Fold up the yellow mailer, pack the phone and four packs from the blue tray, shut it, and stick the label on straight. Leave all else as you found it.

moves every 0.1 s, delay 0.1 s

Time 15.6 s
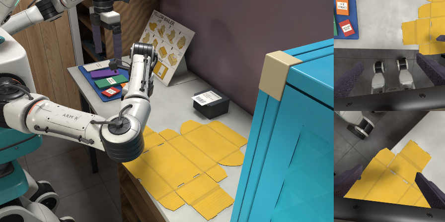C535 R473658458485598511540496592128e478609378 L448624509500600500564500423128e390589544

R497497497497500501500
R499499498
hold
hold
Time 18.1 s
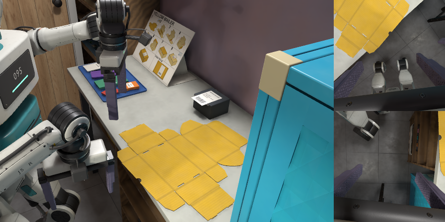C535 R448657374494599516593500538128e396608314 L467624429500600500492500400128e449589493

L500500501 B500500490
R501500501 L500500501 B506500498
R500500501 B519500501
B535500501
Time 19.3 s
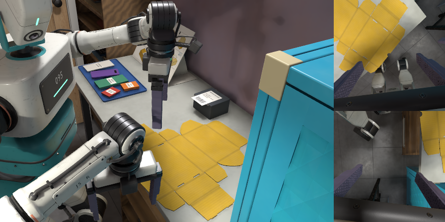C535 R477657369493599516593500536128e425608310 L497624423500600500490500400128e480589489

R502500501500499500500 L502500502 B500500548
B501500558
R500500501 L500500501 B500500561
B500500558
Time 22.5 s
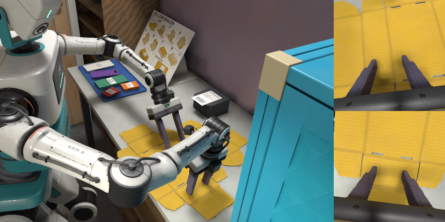C535 R528696421490599513578500562060e483624359 L513696471532586460421500439060e443631555

hold
R499512500500501501500 L500511501501500501500
R495511500500503501500 L501510502501502501500
R489510500501505501500 L501509503501504501500
R482510500501507502500e495501487 L501509505501507501500
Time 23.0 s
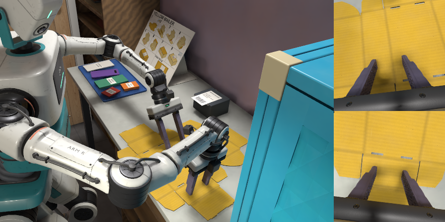C535 R528696421491599513580499560059e483624358 L513696471531586459420500440060e443631555

R479510501501509502500 L501509506501509501500
R475510501501510502500 L500509507502510501500
R473510502501511502500 L500509507502510501500
R472510502500512502500 L500509506501511501500
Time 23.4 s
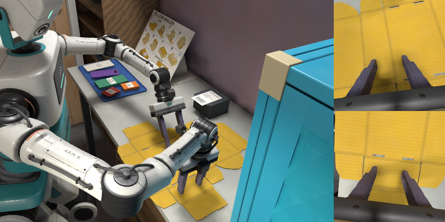C535 R520696421493599515587499549059e480624352 L513696473525586455412500452060e443631555

R472510502500512502500 L499509506501511501500
R472510503501511502500 L499509506502511501500
R472510504501511502500 L499509506502510501500
R474510504501510501500 L499509505502510501500
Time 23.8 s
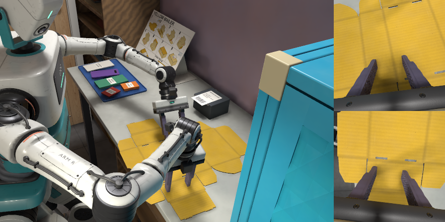C535 R511696422496599516594499534059e477624347 L513695474517586452406500467060e444631554

R475510504501509502500 L499509505502509501500
R478510504501508502500 L499509504501507501500
R481510503500506502500 L499509504501506500500
R486510502500504502500 L499509503
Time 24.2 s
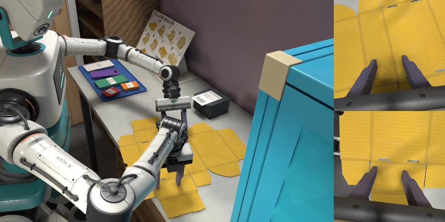C535 R503696423498599516598499522059e475625344 L513695475511586450402500478060e445632553

hold
hold
R494510501
R492507502
R483494508499499498500
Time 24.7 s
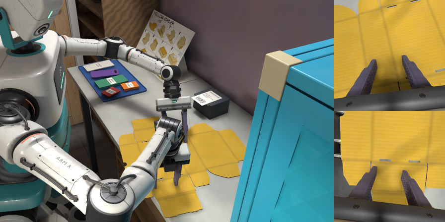C535 R501696424497599516598499520059e475625343 L513696476510586450402500481060e445632553

R471481515498498495500e505490505
R465480522497498491500
R456490526495497489500
R452496528494497489500
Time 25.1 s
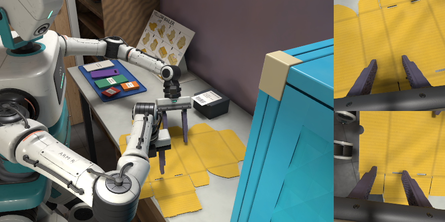C535 R487690431507599512597490523060e477622347 L513696476510586450402500481060e445632553

R456500526495497490500
R473515517497498493500
R492529508
R504522504
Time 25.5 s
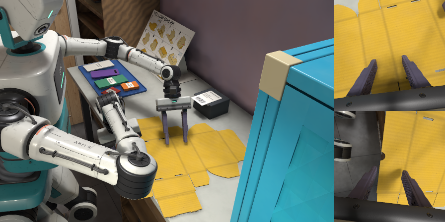C535 R472694441520598506594479528060e485625365 L513696476510586450402500481060e445632552

R510507503
R510501503500500500500
R508499503
R507495503
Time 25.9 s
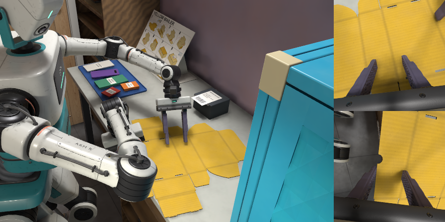C535 R475697442519598505594480528061e484628366 L513696476511586450402501480060e445632553

R506491503
R506488503
R507485503e503487499
R510482504e503486500
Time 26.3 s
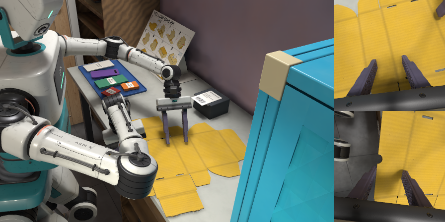C535 R476693442519598505594480528061e485625367 L513695476511586450402500480060e445632553

R513480506
R518480508
R524481510
R528485511
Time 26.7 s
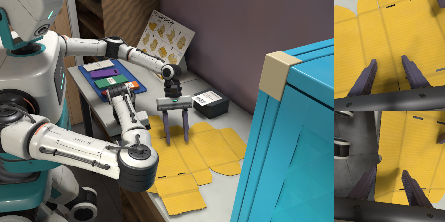C535 R480686443519598504594481529061e486621367 L514695477511586450402501480059e445632553

R530489511
R532496510502501496500
R532502510502500494500
R530508509502500493500
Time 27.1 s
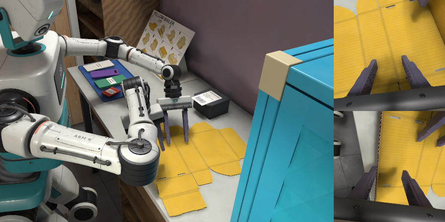C535 R492682447521597506593478528061e486618368 L514696477511586450402501480059e445632553

R527513507502501494500
R521518505502501494500
R516520504502500495500
R510521502500500499500
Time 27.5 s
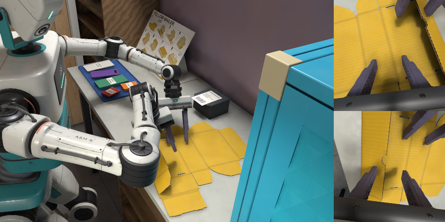C535 R502687450529595509591469527061e486621369 L514696477511586450402501480059e445632553

R509526501499500501500
R508526501
R506523500499501499500
hold
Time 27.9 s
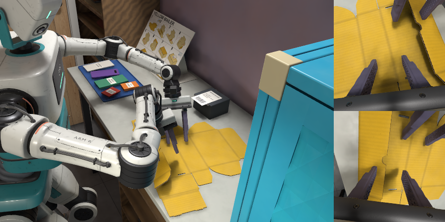C535 R503689451526596508592472528060e486622370 L514695476512586451402502480059e445632553

R504518499
R498503497
R489488495e500491495
R478481492499500501500e501486495
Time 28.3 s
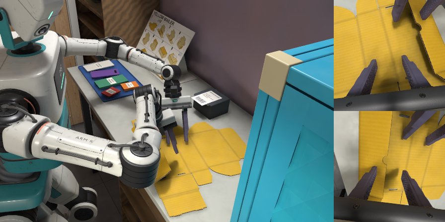C535 R501687450527596508592472527060e486620369 L514696476511586450402501480060e445632553

R472483489500500504500 Le501500499
R475493479505499504500
R482501469510497503500
R489506461509497502500
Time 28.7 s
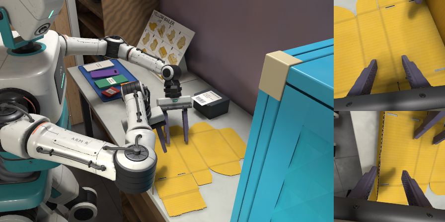C535 R491683441522596515593475528060e482619355 L514696476511586450402501480060e445631553

R497506459505499501500
R503505459502500501500
R505505461
R503504475
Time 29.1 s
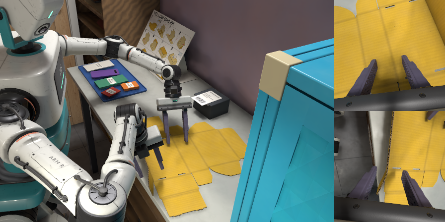C535 R490685423521596521593474527060e468619334 L514696476511586450402501480060e445631553

hold
hold
hold
hold
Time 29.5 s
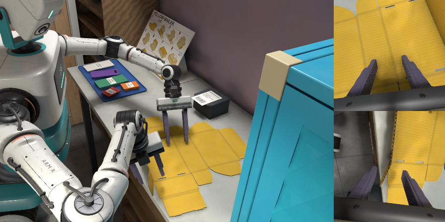C535 R491685421521596520593474527060e467619332 L514696476511586450402501480060e445631553

hold
R501501500
R502501500
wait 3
R497498527500499500500
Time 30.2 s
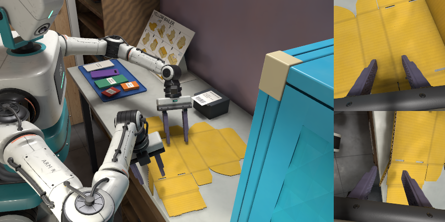C535 R491685421521596520593474527060e467619333 L514696476511586450402501480060e445631553

R495495554499498500500
R499493559492500501500
R506493551486502501500
R515496535490502498500e521491558
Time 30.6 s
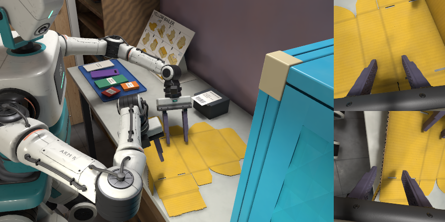C535 R491683442520597513593477530060e485619363 L514696476511586450402501480060e445631553

R523500519498501495500e507493522
R526506509503500494500e501500504
R526511508503499494500e499507500
R521515506502499495500e499508502
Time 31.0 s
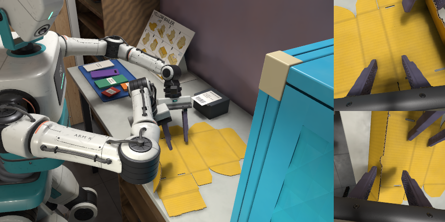C535 R499683449525597507592474529060e487618369 L514696476511586450402501480060e445631553

R515518505502500496500
R511523503
R510529502500501501500
R509530502499501501500
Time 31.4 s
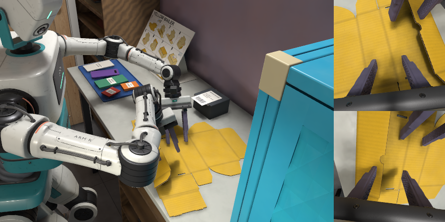C535 R505688451528595510591470530061e486621370 L513695476512586451402502480059e445631553

hold
hold
R504517500
R498502498
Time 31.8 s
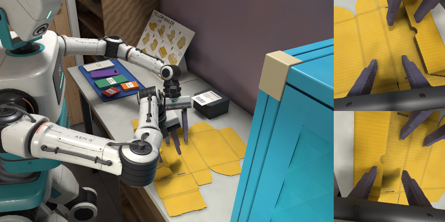C535 R506691451526596508591473530060e487622371 L513696476511586450402501480059e445631553

R490484496
R479477493500500501500
R472480489500500504500
R474492480504499504500
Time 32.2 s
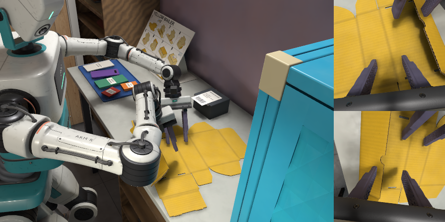C535 R501684450526596508592473530060e487619369 L513696476511586450402501480060e445631553

R480502469509497503500
R489506461509497503500
R497506459506498502500
R503506459e471495452
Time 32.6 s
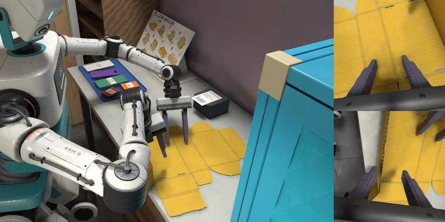C535 R492684435521596520592474530060e476621344 L513696476511586450402501480060e445631553

R506506460
R505504474
R501502491
hold
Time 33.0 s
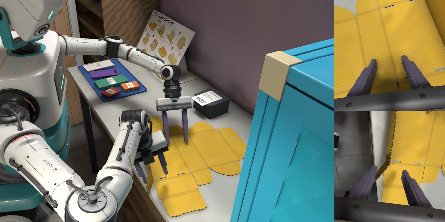C535 R494685422520596521592474530060e468619333 L513696476511586450402501480060e445631553

hold
R508512492
R515522487
R519517494
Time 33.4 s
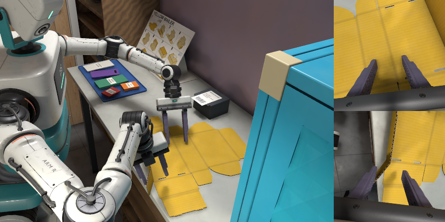C535 R495687420520596521592474530060e467620332 L513696476511586450402501480060e445631553

R523506504
R526501510
R526501514
R522501520500500501500
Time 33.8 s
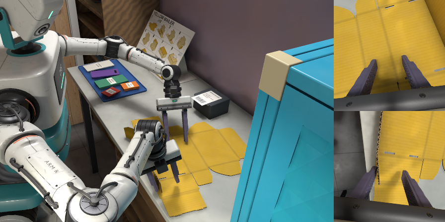C535 R506692421519596521592475530060e470622337 L513696476511586450402501480060e445631553

R516501525499500503500
R507502528498500506500
R498503529498500507500
R488504527497500509500e515500530
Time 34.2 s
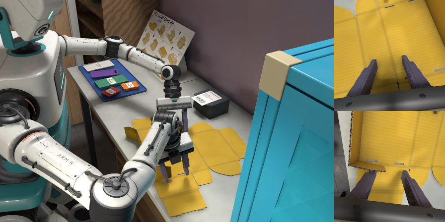C535 R511692432512597518593482531060e479623350 L513696476511586450402501480060e445631553

R482504524497501510500
R480503516497501509500
R480503508497500508500
R484502502499500505500
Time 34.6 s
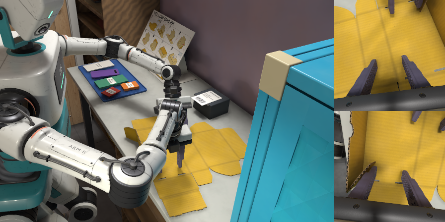C535 R504693441500599514595496531060e483623359 L513696476511586450402501480060e445631553

R490501499
R495501499
R499502499
R510503499
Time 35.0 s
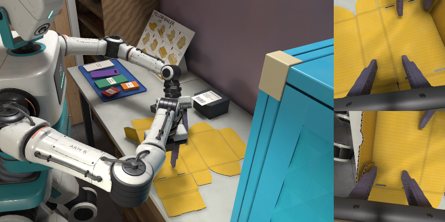C535 R500694441496599514595499531060e483624359 L513696476510586450402501480060e445631553

R522504497
R527504491
R525503483
R521501476
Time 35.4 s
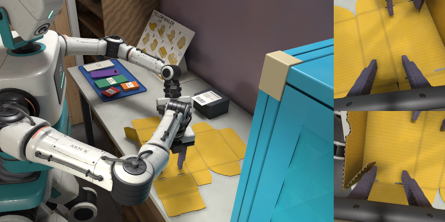C535 R507695439495599513595500531060e483624360 L513696476510586450402501480060e445631553

R519498473500502500500
R523494480499513501500e499491493
R528490489498524501500e503491503
R526490497497528502500e505493510
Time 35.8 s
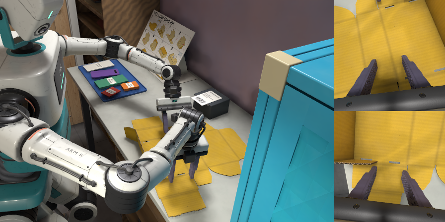C535 R518693428496599513598501518060e482622356 L513696476510586450402501480060e445631553

R521494500497528502500
R518496501498528502500
R515497503498529502500
R514498504498529502500
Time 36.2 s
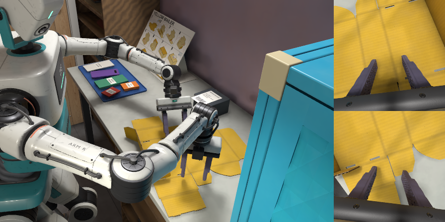C535 R527690428498599511596505474060e484620361 L513696476510586450402501480060e445631553

R513499505497528501500
R512499504497528502500
R512500504498529502500
R511501504498529502500
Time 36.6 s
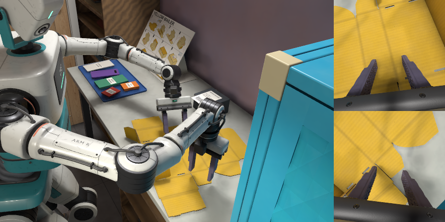C535 R532689430499600508579506439060e486620366 L513696476510586450402501480060e445631553

R509503504498528502500e504497514
R507506503498528502500
R504508502498526501500
R502506500499516501500
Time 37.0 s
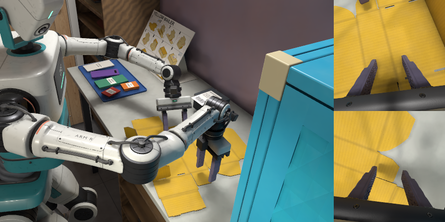C535 R536691431498600505540506408060e487620372 L513696476510586450402501480060e445631553

hold
R501501500500501500500
hold
hold
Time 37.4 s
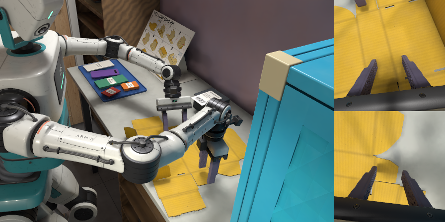C535 R536692431498600505530505405060e487621372 L513696476510586450402501480060e445631553

R499508501
R498515501
R498515501
R500510501
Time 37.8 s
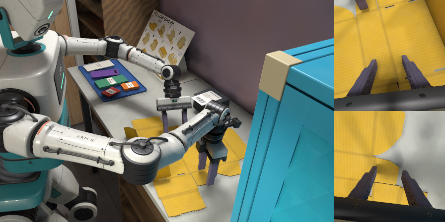C535 R535696432498600505531505405060e487623372 L513696476510586450402501480060e445631553

R499505503
R498502506
R498502509
R498502509
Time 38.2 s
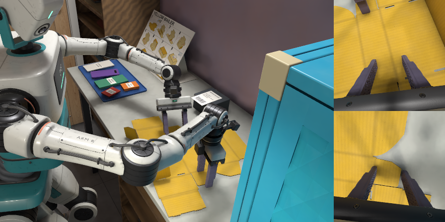C535 R535697433499600504530505405060e487623374 L513696476510586450402501480060e445631553

R498501507
hold
R498498507
R498495507
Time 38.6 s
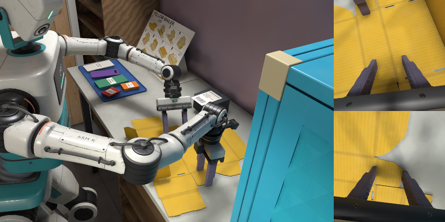C535 R535697433499600504530504405061e487623374 L513696476510586450402501480060e445631553

R498492508
R497489509
R497487511
R496486513502500501500
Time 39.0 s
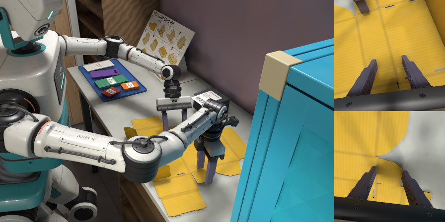C535 R535694434499600503530503405061e487622374 L513696476510586450402500480060e445631553

R495486516
R494487519
R493490521e502492509
R492493523e501495509
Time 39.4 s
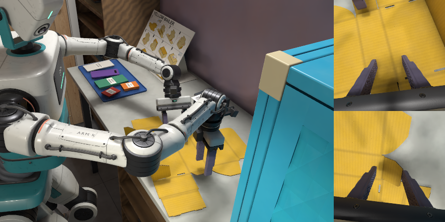C535 R534687437499600502530503405061e488619377 L513696476511586451402501480060e445631553

R492499524505500502500e500500506
R493504523507500502500e500506504
R493509523507499503500e499509504
R493514522507499503500
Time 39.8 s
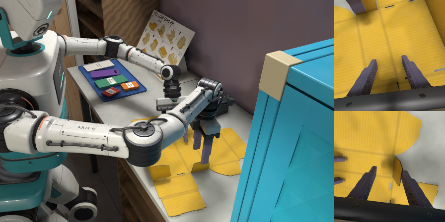C535 R531681447499600506530506405060e489616382 L513696476511586450402501480060e445631553

R494519520507500503500
R496522516506500503500
R498525511505500502500
R499525506505500501500 L498509499
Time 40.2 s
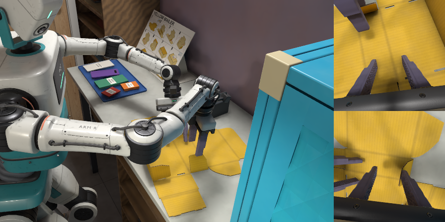C535 R527683456495599513530514406060e488619385 L513696476511586450402501480060e445631553

R498514508505500501500
R498512507503500501500 L498509499
R499511506
R500508503501500500500
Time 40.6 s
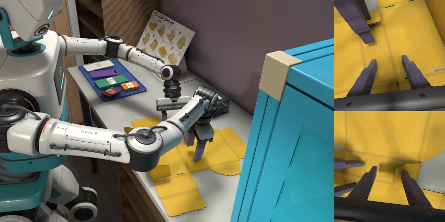C535 R527692458494598519529520406060e488624384 L513696476511586450402500480060e445631553

R501505501
R501501500
R502494497499500500500
R504485493498500499500
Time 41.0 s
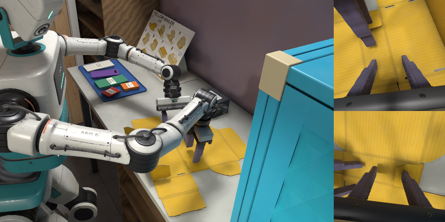C535 R526694459494598519529520407060e487625384 L513696476511586450402501480060e445631553

R506481486496500499500
R507482479495500499500
R507484474496500499500e501487485
R506484472e500489480
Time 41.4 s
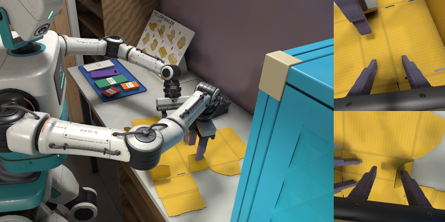C535 R528686453496599514530515406060e488621382 L513696476511586450402500480060e445631553

R500478479502500501500e499489477
R493473488504500502500
R495481495
R499495499501500501500
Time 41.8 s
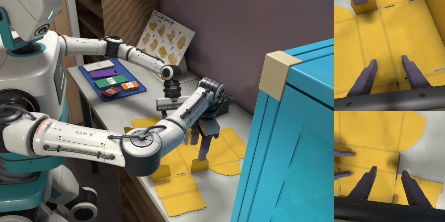C535 R528675444496599516530517406060e487615371 L513696476511586450402500480060e445631553

hold
R501501500
R499501501500498500520
R490500502503489497500
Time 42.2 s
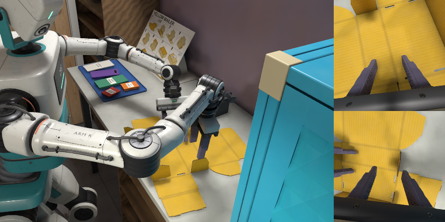C535 R527674444495598517530517406060e487615371 L513696476511586450402500480060e445631553

R481500503506480495500
R477500503507477494500
R476500504507476494500
R476500505508475494500
